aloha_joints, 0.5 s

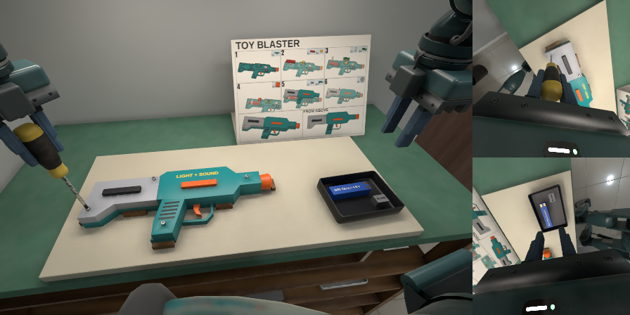R joints 96 88 -70 120 -76 112 -43, 316 -395 221, 0 0 -100, -98 20 0, 30. L joints 110 40 -94 97 107 -97 96, 459 174 224, 0 -1 -100, 62 -78 0, 29. Torso joints 346. Base. Head -19 43. Camera 107 -27 459, 69 -24 -68, -33 -95 0
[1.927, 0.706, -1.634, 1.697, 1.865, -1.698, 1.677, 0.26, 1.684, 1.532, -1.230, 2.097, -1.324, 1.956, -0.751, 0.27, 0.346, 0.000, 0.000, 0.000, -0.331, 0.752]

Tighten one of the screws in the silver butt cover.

[1.875, 0.706, -1.573, 1.699, 1.831, -1.733, 1.123, 0.00, 1.685, 1.530, -1.229, 2.096, -1.324, 1.957, -0.750, 0.27, 0.346, 0.000, 0.000, 0.000, -0.331, 0.752]
